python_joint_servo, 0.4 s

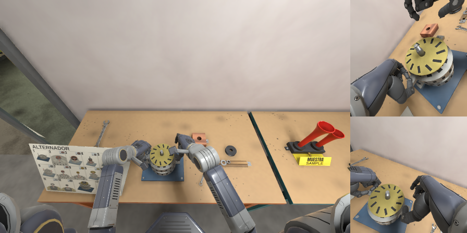R joints -14 -5 -13 110 0 -59 33, 419 0 197, 5 40 -91, 100 1 6, 33, tips 16 14 110, 15 80 110, 7 43 74, -10 40 66, -21 39 59. L joints 12 -7 -9 102 19 -63 -34, 421 155 118, 0 0 -100, -89 45 0, 0, tips 20 -36 107, 18 -56 109, 7 -45 63, -11 -43 56, -22 -42 51. Torso joints 803. Base. Head 0 50. Camera 111 2 810, 64 0 -77, 0 -100 0
right.servo_j([-0.236, -0.079, -0.228, 1.915, -0.008, -1.035, 0.577])
right.gripper.move(0.033)
right.move_thumb(0.016, 0.014, 0.110)
right.move_index(0.015, 0.080, 0.110)
right.move_middle(0.007, 0.043, 0.074)
right.move_ring(-0.010, 0.040, 0.066)
right.move_little(-0.021, 0.039, 0.059)
left.servo_j([0.208, -0.115, -0.156, 1.777, 0.325, -1.103, -0.585])
left.gripper.move(0.000)
left.move_thumb(0.020, -0.036, 0.107)
left.move_index(0.018, -0.056, 0.109)
left.move_middle(0.007, -0.045, 0.063)
left.move_ring(-0.011, -0.043, 0.056)
left.move_little(-0.022, -0.042, 0.051)
torso.move(0.803)
base.move(0.000, 0.000, 0.000)
head.move(0.001, 0.872)

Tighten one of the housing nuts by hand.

right.servo_j([-0.236, -0.082, -0.228, 1.918, -0.008, -1.034, 0.576])
right.move_thumb(0.016, 0.013, 0.109)
right.move_little(-0.021, 0.039, 0.060)
left.servo_j([0.208, -0.110, -0.151, 1.769, 0.353, -1.121, -0.634])
left.move_thumb(0.019, -0.057, 0.091)
left.move_index(0.023, -0.034, 0.091)
left.move_middle(0.007, -0.045, 0.064)
left.move_ring(-0.011, -0.044, 0.056)
left.move_little(-0.021, -0.042, 0.051)
